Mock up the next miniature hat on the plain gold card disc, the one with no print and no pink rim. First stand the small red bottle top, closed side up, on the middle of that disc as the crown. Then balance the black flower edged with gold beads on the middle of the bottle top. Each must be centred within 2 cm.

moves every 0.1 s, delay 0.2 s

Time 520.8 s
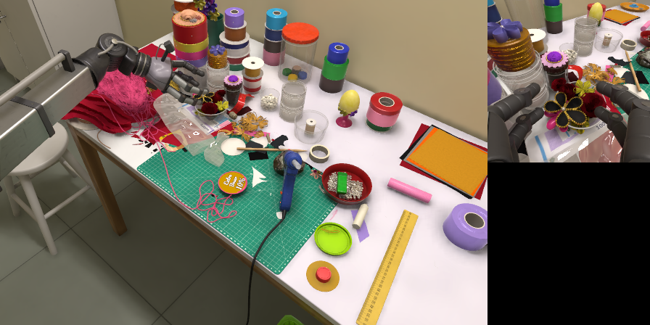C548 R472660466584553514519495402070t518457647i518543647m482543646r482457647e410627435

R501509501499500505500
R501507500499500504500
R501505500
R500502500500500501500
R500501500
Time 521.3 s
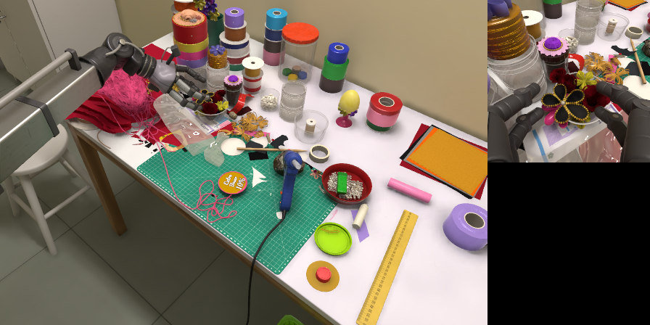C548 R472664466579559513520495402070t518457647i518543647m482543646r482457647e413627436

Rt500506500i500494500m500494500r500506500
Rt500511500i500489500m500489500r500511500
Rt500512500i500488500m500488500r500512500
Rt500512500i500488500m500488500r500512500
Rt500504499i500495499m500495499r500505499
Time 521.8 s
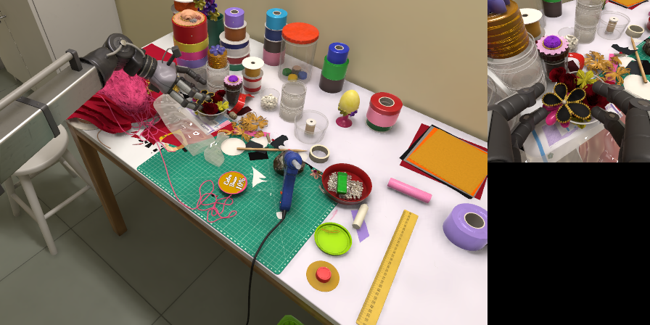C548 R472664466579560513520495402055t518465647i518535647m482536646r482464647e413628435

Rt500502500i500499500m500499500r500501500
Rt500501500i500499500m500498500r500502500
Rt500506499i500493499m500493499r500508499
Rt500507498i500491498m500490498r500510498
Rt500505499
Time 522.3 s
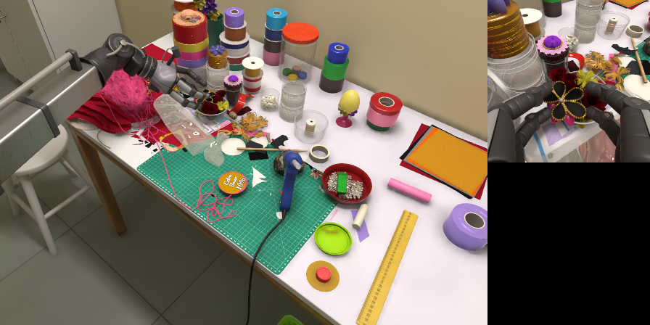C548 R472664466579560513520495402037t518474646i518527646m482530647r482470647e413628435

Rr500509498
Rt500496502i500505502m500496500r500504500
Rm500495500
Rt500496501m500494500r500505500
Rm500493499r500506499
Rm500492499r500507499
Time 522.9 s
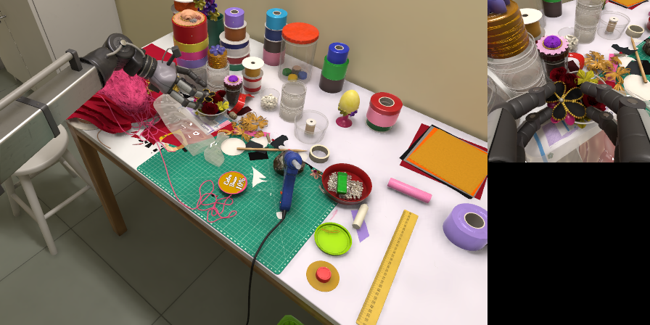C548 R472664466579560513520495402034t518475647i518525647m482530647r482470647e413628435

hold
Rm500491499r500508499
Rr500509498
Rm500491498r500510498
R500498500m500490498e500497501
R500492500r500511497e500491501
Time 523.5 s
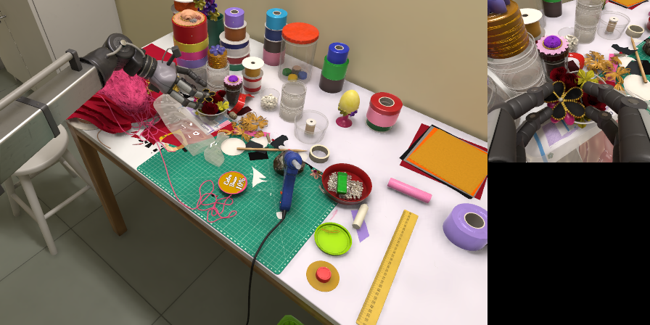C548 R472664466579560513520495402036t518474647i518526647m482529648r482470647e413628435

R500484500m500489497e500484501
R500477500r500512497e499479501
R500473500m500488497r500512497e498477500
R500471500m500487497r500513497e498477500
R500473500m500487496e498478500
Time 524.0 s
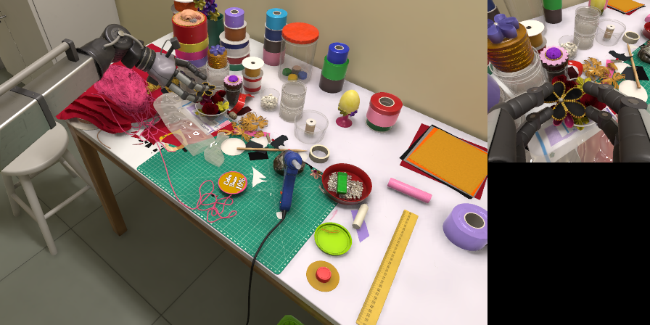C548 R472657466579559513520495402036t518474647i518526647m482529647r482471647e413622436

R500474500m500486496r500514496e499478501
R500475500r500515496e500478501
R500475500m500486496e500478501
R500475500m500485496r500515496e500477501
R500477500r500516496e501477501
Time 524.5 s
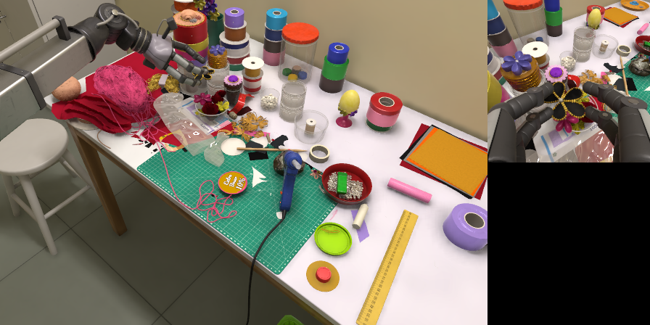C548 R472644466580559513520495402036t518474647i518526647m482529647r482471647e413609435

R500482500m500484496e502479501
R500490500m500483495r500517495e502488501
hold
R500501500m500482495r500518495
hold
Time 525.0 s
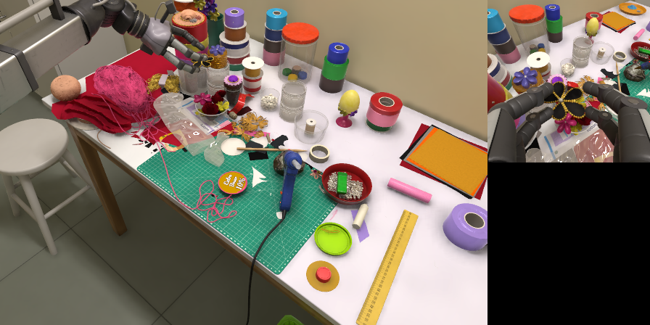C548 R472635466579560513520495402036t518474647i518526647m482529647r482471647e413599436

Rr500519495
Rm500481494
R505499496r500520495
R513498491500500499500m500480494
R524497483500500498500r500521494
R534495476501500497500m500480494
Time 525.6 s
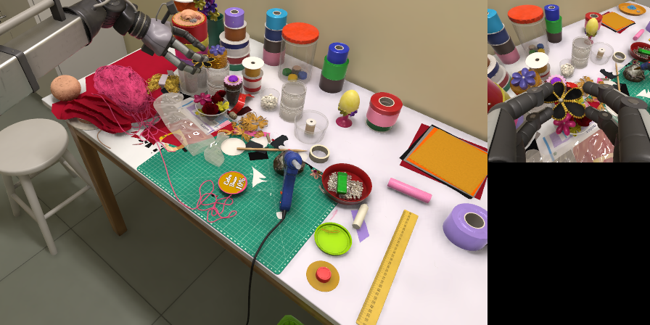C548 R474635465579560513520495402036t518474647i518526647m482528647r482471647e414599435

R539494471501500497500m500479494r500522494
R539494469501499497500
R538494467501499497500m500478493r500523493
R536494467501499497500
R536494465501499497500
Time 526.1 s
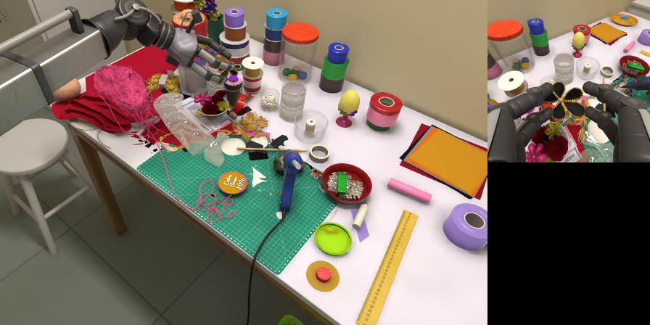C548 R492633451582555514520495402036t518474647i518526647m482528647r482471647e427599423

R535494464501500497500m500477493r500524493
R532495463501500497500
R531495463m500476492r500525492
R531495460501499498500
R530495460501499497500
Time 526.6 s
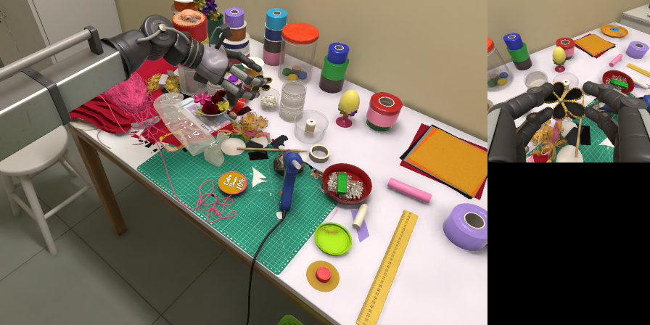C548 R510630432585551516521496402036t518474647i518526647m482528647r482472647e441599405

R528496458m500475492r500526492
R527497457501500498500
R525496456501499498500m500474492r500527491
R523496456501499498500
R520497455m500473491
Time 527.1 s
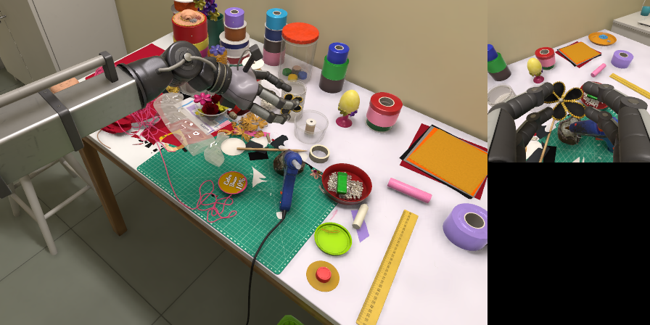C548 R527628408586547519523497403036t518474647i518526647m482528647r482472647e455599380

R519498453501500499500r500528491
R518498452r500528490
R516498452500499499500m500472491
R514498451r500529490
R511499452501500500500
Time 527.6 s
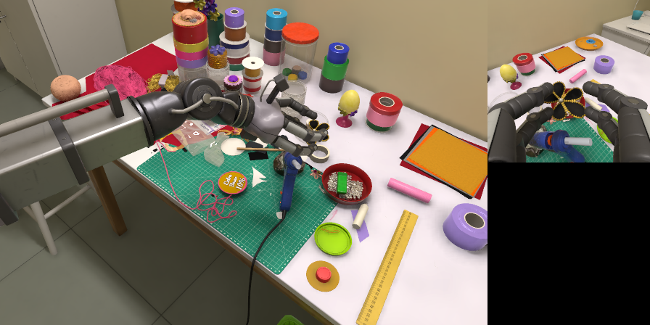C548 R537627383587545520524498403036t518474647i518526647m482528647r482472647e462599357

R510500450501500500500m500471490
R508500450r500530489
R505500449500499500500m500470490
R503501451500499501500
R501502453m500470489
